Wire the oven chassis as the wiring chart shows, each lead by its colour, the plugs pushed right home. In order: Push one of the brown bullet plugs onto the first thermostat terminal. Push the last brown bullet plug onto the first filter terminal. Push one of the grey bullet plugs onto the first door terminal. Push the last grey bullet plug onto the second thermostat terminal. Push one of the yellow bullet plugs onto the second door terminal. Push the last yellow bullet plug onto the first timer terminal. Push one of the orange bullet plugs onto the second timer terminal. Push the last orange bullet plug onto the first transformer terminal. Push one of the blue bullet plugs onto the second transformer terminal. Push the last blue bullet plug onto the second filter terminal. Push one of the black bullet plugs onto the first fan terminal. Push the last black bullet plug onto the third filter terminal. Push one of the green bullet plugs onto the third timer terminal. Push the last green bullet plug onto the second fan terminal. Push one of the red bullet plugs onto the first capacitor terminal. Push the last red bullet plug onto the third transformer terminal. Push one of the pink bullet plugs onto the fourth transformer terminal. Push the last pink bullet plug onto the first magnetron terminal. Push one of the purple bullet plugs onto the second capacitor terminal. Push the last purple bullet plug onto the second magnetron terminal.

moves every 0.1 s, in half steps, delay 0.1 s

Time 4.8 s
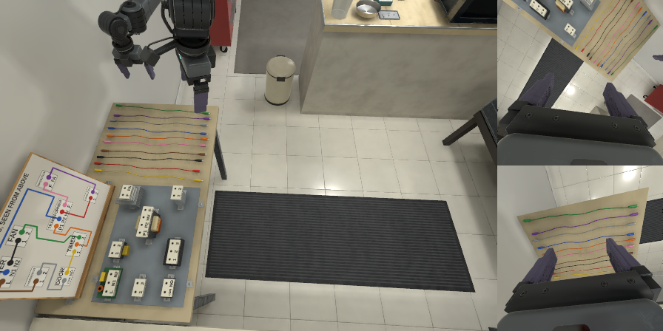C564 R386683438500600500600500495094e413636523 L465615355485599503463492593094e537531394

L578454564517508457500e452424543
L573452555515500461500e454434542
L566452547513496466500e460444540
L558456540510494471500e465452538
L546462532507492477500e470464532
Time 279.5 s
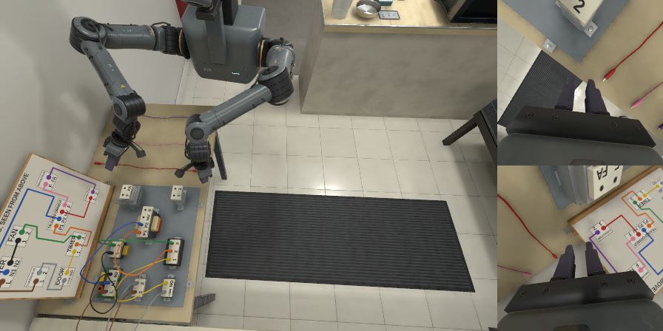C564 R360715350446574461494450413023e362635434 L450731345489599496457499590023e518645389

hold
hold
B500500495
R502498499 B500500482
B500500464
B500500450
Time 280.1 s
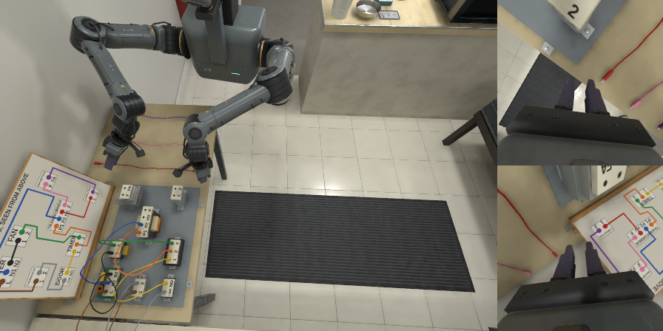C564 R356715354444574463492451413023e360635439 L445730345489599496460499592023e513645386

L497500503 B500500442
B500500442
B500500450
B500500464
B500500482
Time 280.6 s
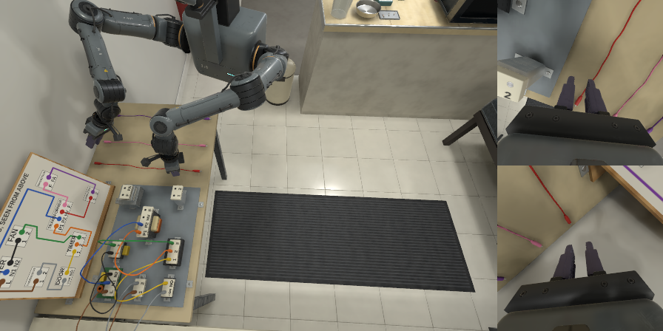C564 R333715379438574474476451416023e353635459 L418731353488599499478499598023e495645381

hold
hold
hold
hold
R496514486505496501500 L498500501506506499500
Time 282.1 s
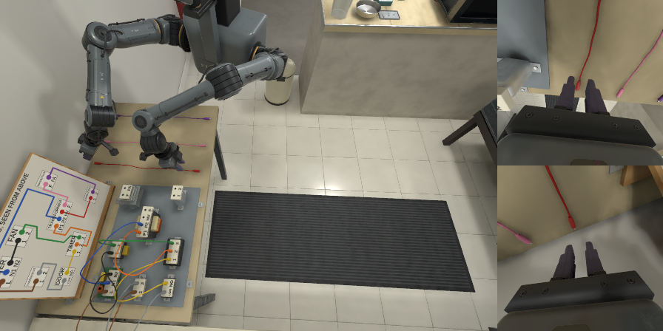C564 R325728370442581494488484402023e363647443 L426732359520598505506494600023e477642390

R506516499518496491500 L544504504488508472500e467492534
R509522499514496492500 L533512501492506479500e471494529
R507526500508498493500 L522518501494502487500e480502517
R503518501 L510514501496500493500
R502506499502500499500
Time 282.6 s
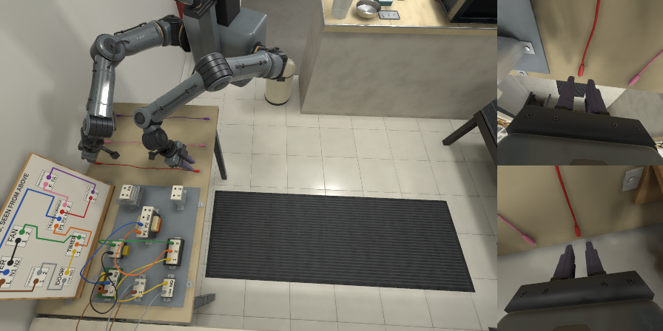C564 R327734369449586504491500400023e369653436 L436735360541591495511501599023e469641397

hold
hold
hold
hold
R493518504500502500500 L504518500502496499500
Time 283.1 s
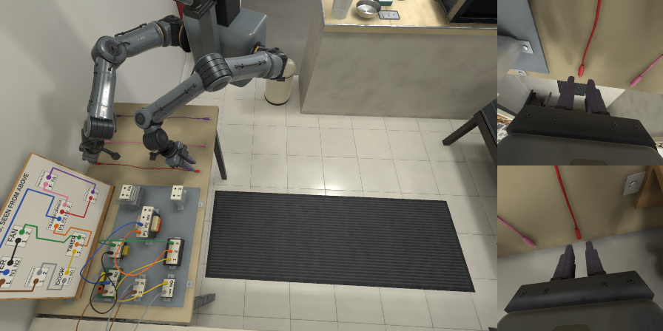C564 R327734369449586505491500400023e369654436 L436735360541591495511501599023e469641397

R487538506500504500500 L509536499501492497500
R489544504500504500500 L509542499
R494538501 L507536500
R497530499 L504530500
R500522500 L500522500
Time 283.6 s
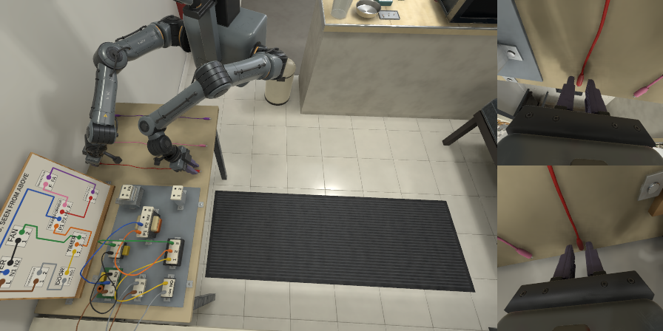C564 R324744370450586506489500401023e368659435 L438744360543590496507501600023e468646395

R500512500 L498512501
L500504500
R500502500500500500477 L500504500501500502477
hold
L500504500500500500500
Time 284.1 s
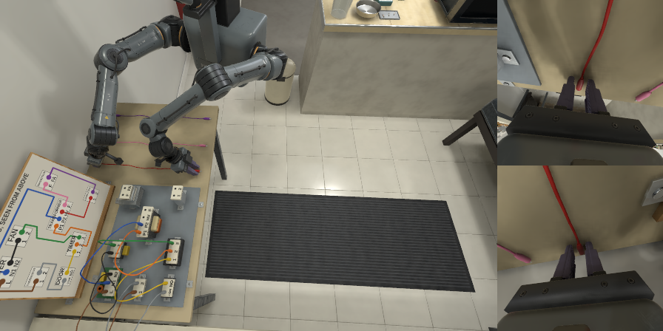C564 R325745370449586506488500401023e368660434 L438746360542591497507500600023e469647393

hold
hold
hold
hold
hold
hold
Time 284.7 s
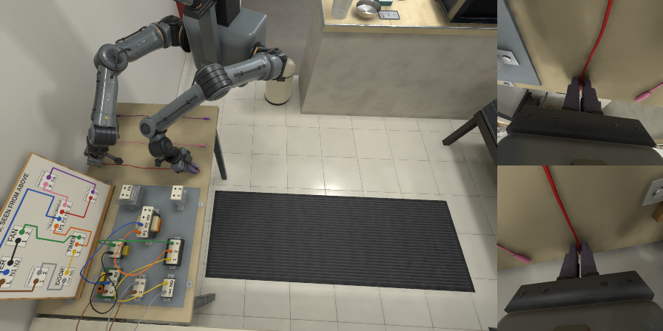C564 R324745370449586506488500401010e368660434 L438746360542591497507500600010e468648394

hold
R500490500 L500492500
R503476501 L498478501
R509458499 L491458501
R512448497499502498500 L487444498500498500500
R516452495493506492500 L498436492501490509500
R519466493485512486500 L510434485499480517500
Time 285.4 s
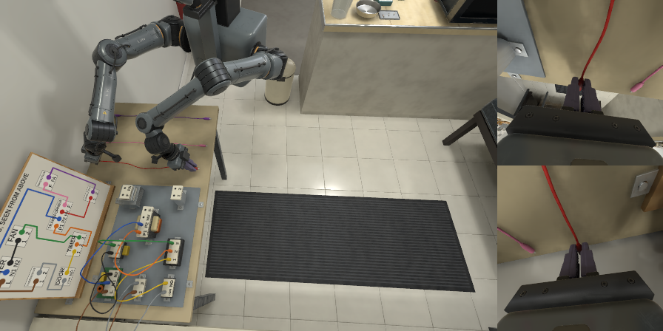C564 R326737370450586506488500401010e369656435 L436737360542591497507500600010e468644397

R525478487479516480500 L519438481498474520500
R527484483478516478500 L518446484499474522500
R531486481478516478500 L515450486497476523500
R533488478476516479500 L515450486496478521500
R536486474476514479500 L516452488498478520500
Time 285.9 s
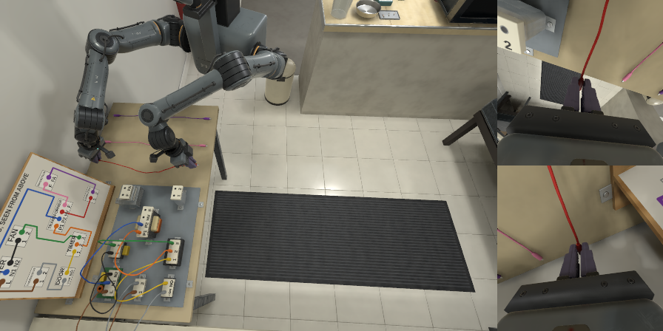C564 R333731366465594495473485405010e362651442 L440721356524597502485501599010e487632390

R537484473478514478500 L517454490498478520500
R538482470477516477500 L515454491496478521500
R540482469477516477500 L515454491495478519500
R541480468478514478500 L516456492495480519500
R542478465478514478500 L516458492495480519500
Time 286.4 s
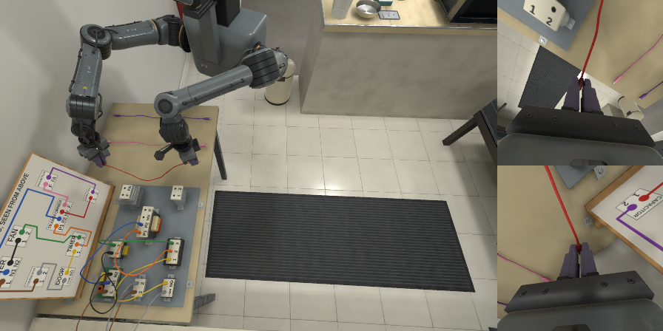C564 R344726358483596477455472415010e356650448 L445708353504600502464500593010e508627386

R542476465477514477500 L517458494495480519500
R544476464477514477500 L517458494494480518500
R544474464477514477500 L519460496494482518500
R546472463477514477500 L519462496496482516500
R546472463478514476500 L519464496496480516500
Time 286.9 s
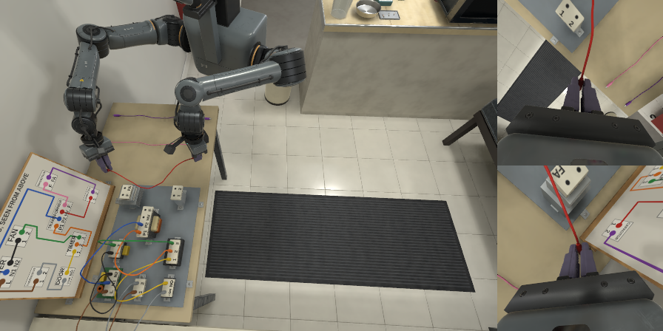C564 R356719348498591458437466430010e350653452 L449696351486599496447496585010e527626386

R547472462478512476500 L520466498494480518500
R547472462480512475500 L521466499494482518500e561502512
R547474462480514475500 L521468499496482516500
R547474462480514475500 L521470499495480515500
R548476464482512474500 L522472498493480516500
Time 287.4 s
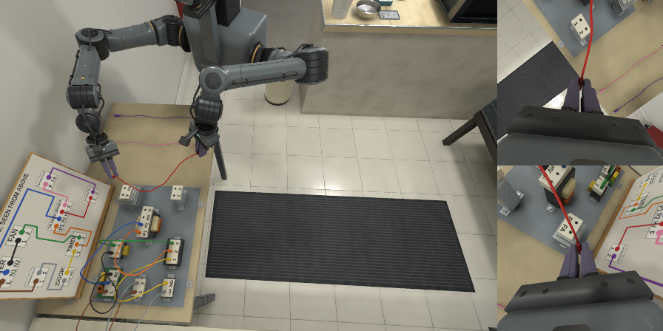C564 R369712338511579440421470446010e347658453 L455687350472595487434490574010e543627388

R548478464482512471500 L522474501493480516500
R550482463482512471500 L522478501493480516500
R552486462483512473500e503524489 L524478502493480516500
R553492461485512472500 L524480502493478516500
R553504461487512471500 L527486502493474516500
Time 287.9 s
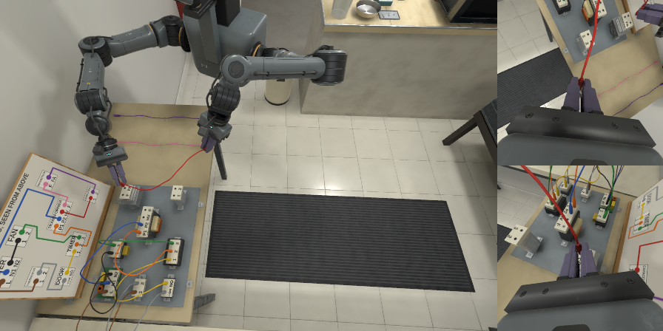C564 R384706326523562425409487461010e347666450 L462679351461588473421483559010e560632392

R551514460489510474500 L528492504491474517500
R537520468492506484500 L524498504494478513500
R522522478495504491500 L516500504496484509500
R507512489 L508500502497492507500
hold
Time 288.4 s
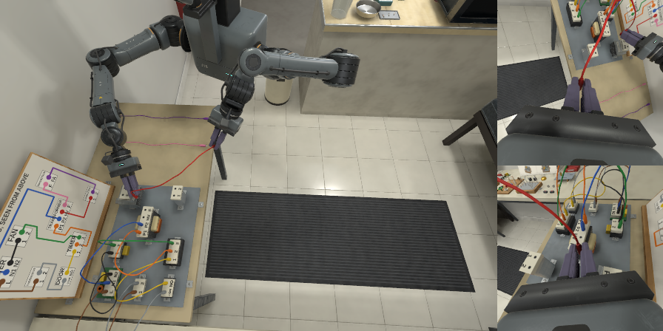C564 R394710318527552419405500468010e350674446 L468678351457581461414476544010e568637394

hold
hold
hold
hold
hold
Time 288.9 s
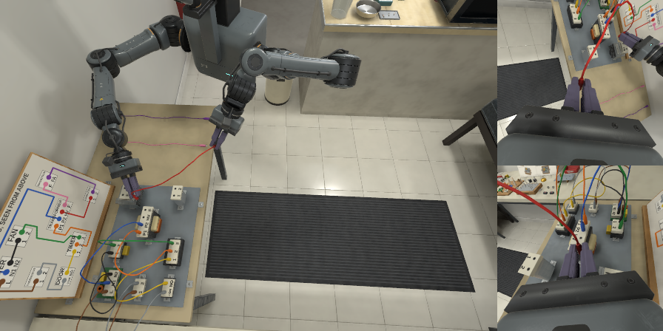C564 R394710318527552419405500468010e350674445 L468678352456580460414475544010e569637395

hold
R502502499
hold
R500500500
hold
R503502489
R511508468
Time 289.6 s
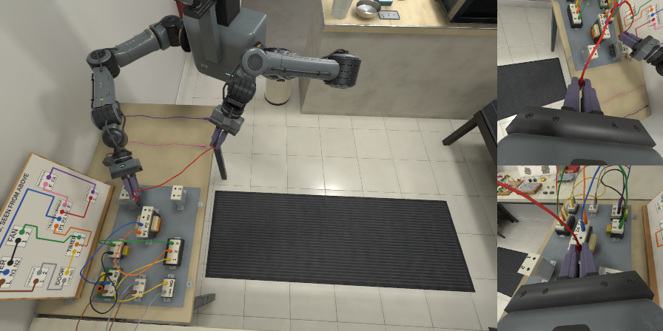C564 R394710317527552419405500468010e351674445 L468678352456580460414475544010e569637395

R519512454497500499500
R520512448
R515514456497500499500
R511516463
R508516474
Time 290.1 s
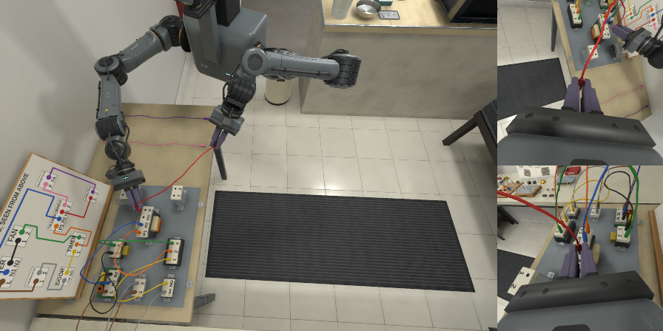C564 R398713306528550418405500468010e360676437 L468678351456580460414475544010e569637395

R505514485
R501514495
R500512500
R499514503
R499524503
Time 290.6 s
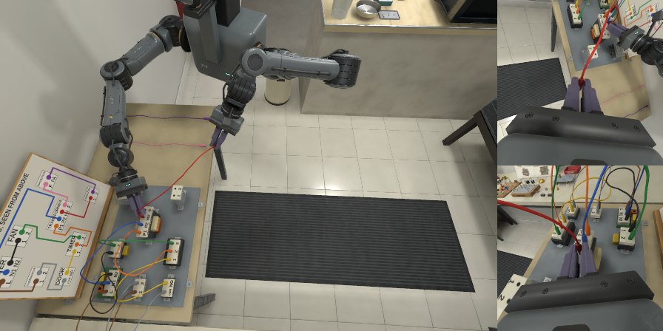C564 R399717303528550418405500468010e365678434 L468678352456580460414475544010e569637395

R498526504
hold
hold
hold
R499528505
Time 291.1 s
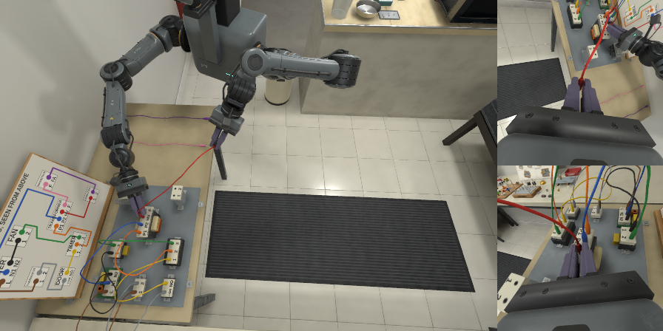C564 R399718303528548417405500468010e363680434 L468678351456580460414475544010e569637395

R498536508
R496538509
R497534511
hold
hold
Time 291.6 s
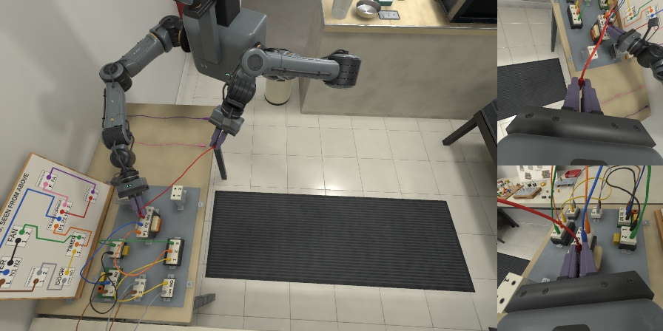C564 R399719303529546416405500468010e362681435 L468677351456580460414475544010e569637395

R499522505
R501510502
R500504500
R500498500
R500498500
hold
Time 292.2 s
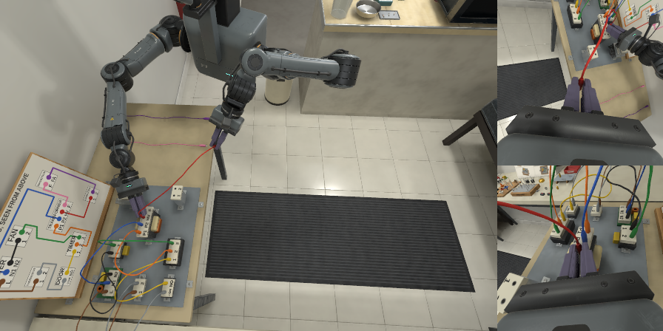C564 R399719302528550418405500468010e365680434 L468678352456580460414475544010e569637395

hold
hold
R500500500
R500502500500500500514
hold
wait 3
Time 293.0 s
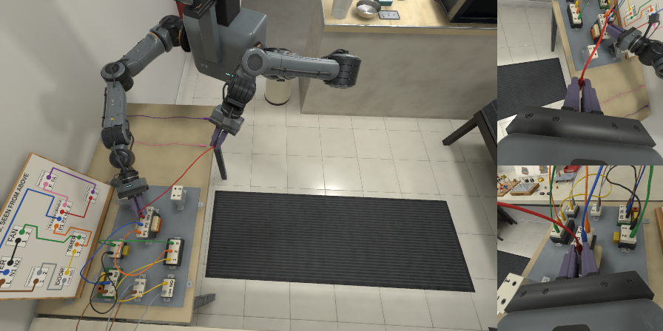C564 R399719303528550418405500468020e365680434 L468678352456580460414475544010e569637395

hold
hold
R498492508
R494480518
R488466531
R484458543
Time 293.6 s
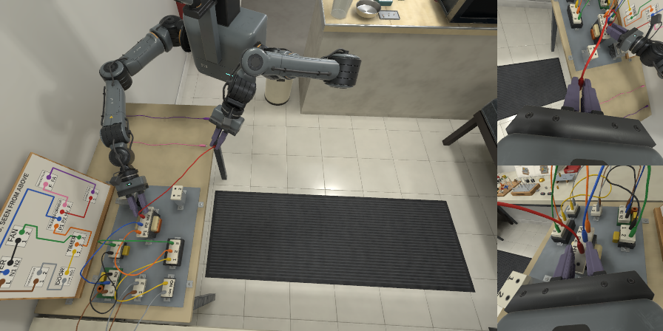C564 R398717305528550418405500468024e360678437 L468678352456580460414475544010e569637395

R480452556
R476450566
R476448568
R476448566 L493500497500498500500
R482444555502500503500 L467500476497496507500
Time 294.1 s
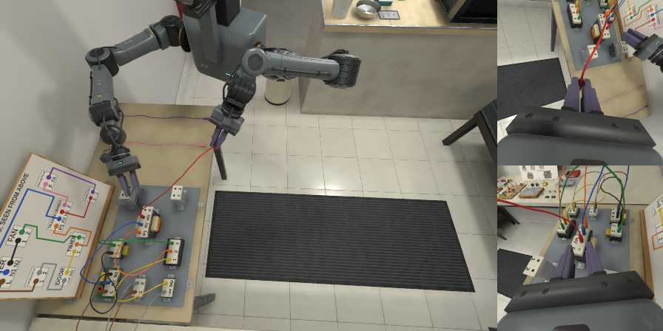C564 R393705320527550418405500468024e348673448 L468678352456580460414475544010e569637395

R485448542505504509500 L437500454492492514500e464490479
R491462524508508516500 L425504445490490518500e455488476
R496480512509510523500 L423510446487488517500
R499494505510512524500 L428522457485488514500
R497504502509514527500 L434530468485488509500
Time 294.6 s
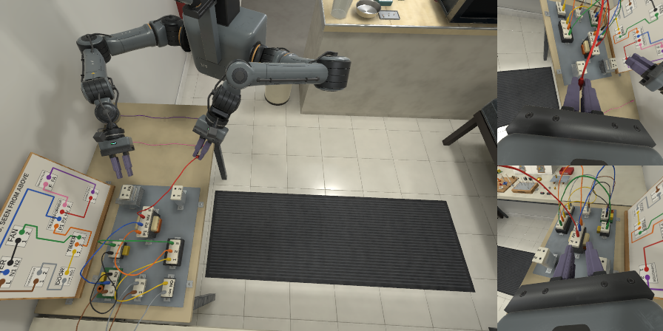C564 R390693330517556419404490473024e346662453 L452679340451572451414468539010e558635389

R494506501509514527500 L441536480483488506500
R496506500508516528500 L449542489480490502500
R496506500508516528500 L459552501475494497500e438492486
R496504500507516526500e544468476 L469556511472496491500
R494502501505516523500 L481554519472500489500
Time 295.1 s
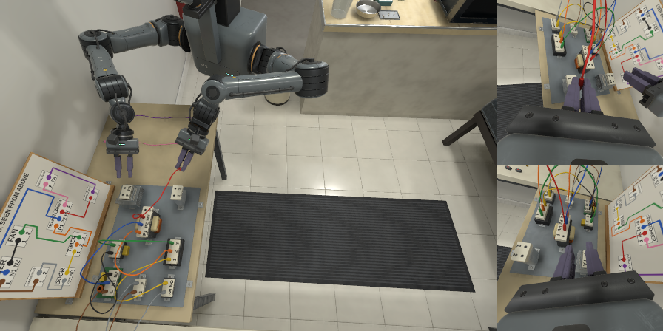C564 R388695331488564424407465486024e358652445 L436691336455559433411474537010e538633382

R497500502502514520500 L489550521473502486500
R498500504501514518500 L497548518472506484500
R498498504500514516500 L499546514474508483500
R499498503501510513500 L499544503481506488500
R499496503501508509500 L496538493489502493500
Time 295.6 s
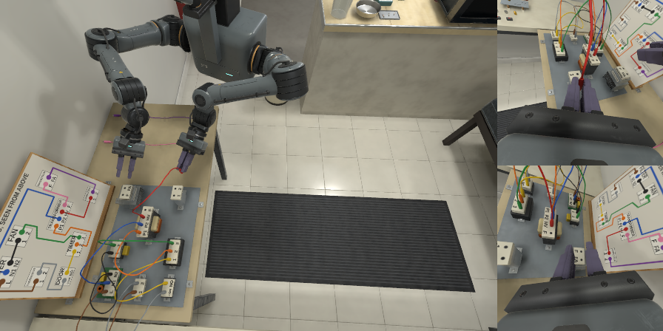C564 R387694331468562428413451496024e366648440 L434704340459547422410495544010e526633380

R500496500499506505500 L497520490
R500500500499502503500
hold
L500500500
R500500500
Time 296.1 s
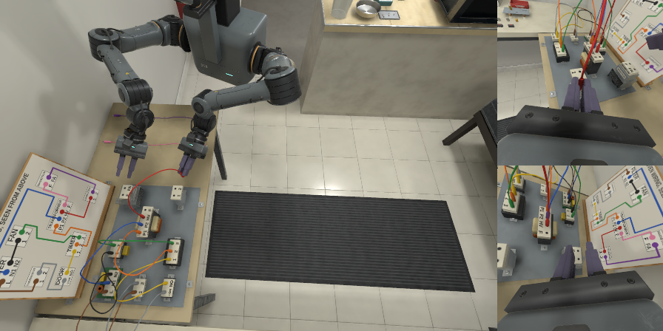C564 R387694332463560429416446499024e369647439 L434709339459544420411500545010e523636379

hold
hold
L487504475498502501500e496504498
L475508450496502500500
L469510441496500500500
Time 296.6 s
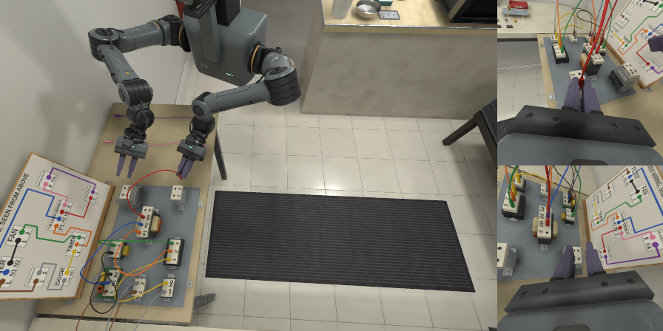C564 R387694332463560429416446499024e369647439 L431710334459543419411500546010e522637378

L471510445497500502500
L476512456e498530485
L483514468e504536484
L490514480e506528487
L497512490e500514493
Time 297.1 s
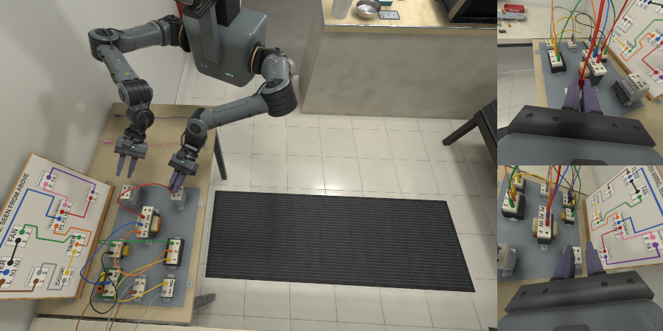C564 R387694332463560429416446499024e369647439 L425713323459541419411500545010e520644374

L499512498e498506497
L500514500e496506498
L501518502e496508498
L502524503
L502522503
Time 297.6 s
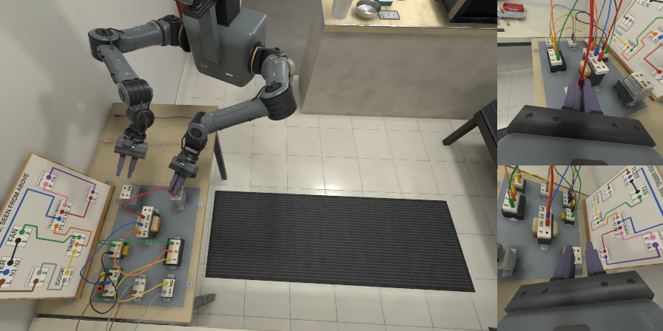C564 R387694331463560429416446499024e369647439 L425716323458540418411500545010e520647373

hold
hold
hold
hold
hold
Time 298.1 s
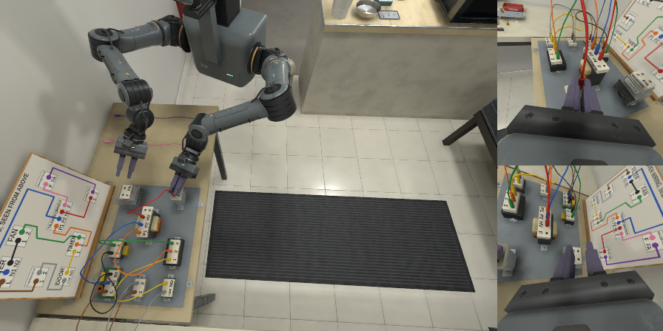C564 R387694331463560429416446499024e369648439 L425717323458540418411500545010e520647373

hold
hold
hold
L502510503
L501518506
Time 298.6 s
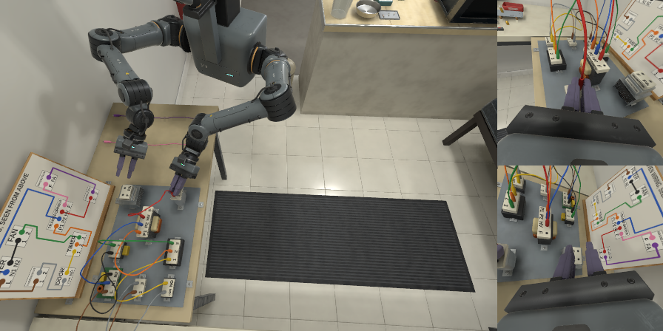C564 R387694331463560429416446499024e369647439 L425717323458540418411500545010e520647373

L503526510
L503530510
L503534510
hold
L503532510
